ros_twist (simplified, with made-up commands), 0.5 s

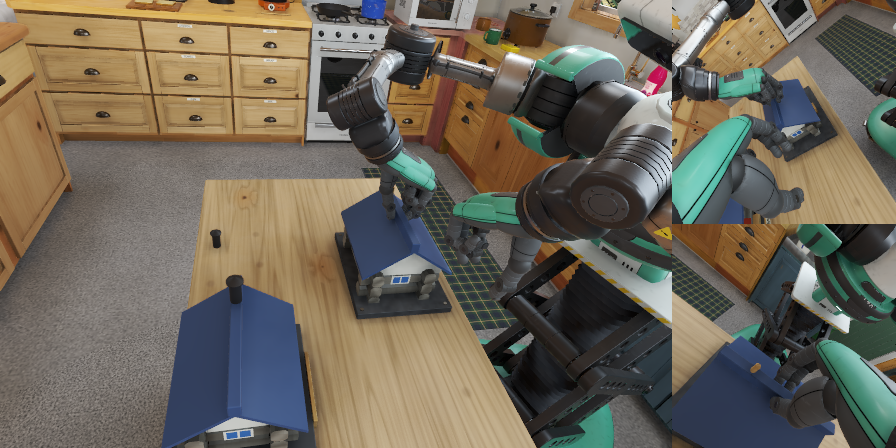R 427 -177 889, -1 -1 -100, -98 20 0, 8, tips 15 35 125, 23 58 125, 5 57 125, -10 43 56, -22 42 51. L 457 38 956, 0 0 -100, 17 99 0, 46, tips 15 -16 125, 24 -77 126, 7 -78 126, -10 -41 66, -21 -39 60. Base. Camera 798 275 1280, -39 -70 -60, -90 42 10

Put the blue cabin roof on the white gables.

right_twist: {linear: {x: 0.000, y: -0.001, z: -0.006}, angular: {x: 0.00, y: 0.00, z: 0.00}}
right_gripper: {position: 0.000}
right_thumb: {thumb_x: -0.003, thumb_y: -0.024, thumb_z: 0.010}
right_index: {index_x: 0.002, index_y: 0.011, index_z: 0.003}
right_middle: {middle_x: 0.000, middle_y: 0.011, middle_z: 0.006}
right_ring: {ring_x: 0.000, ring_y: 0.000, ring_z: 0.000}
right_little: {little_x: 0.000, little_y: 0.000, little_z: 0.000}
left_twist: {linear: {x: 0.000, y: 0.000, z: 0.000}, angular: {x: 0.00, y: 0.00, z: 0.00}}
left_gripper: {position: 0.046}
left_thumb: {thumb_x: 0.000, thumb_y: 0.000, thumb_z: 0.000}
left_index: {index_x: 0.000, index_y: 0.000, index_z: 0.000}
left_middle: {middle_x: 0.000, middle_y: 0.000, middle_z: 0.000}
left_ring: {ring_x: 0.000, ring_y: 0.000, ring_z: 0.000}
left_little: {little_x: 0.000, little_y: 0.000, little_z: 0.000}
cmd_vel: {linear: {x: 0.000, y: 0.000}, angular: {z: 0.000}}
